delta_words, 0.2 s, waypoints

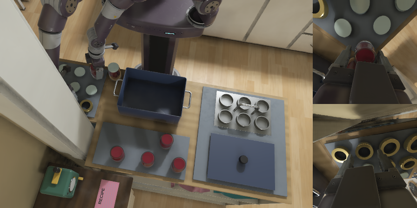R -358 1025 449, 0 100 1, -99 0 15, 73. L -237 1021 606, -16 99 -6, -34 0 94, 78. Base. Camera 1080, 4 92 39, 100 -4 0

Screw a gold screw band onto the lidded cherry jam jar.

R down 1 L up 16 B500500500
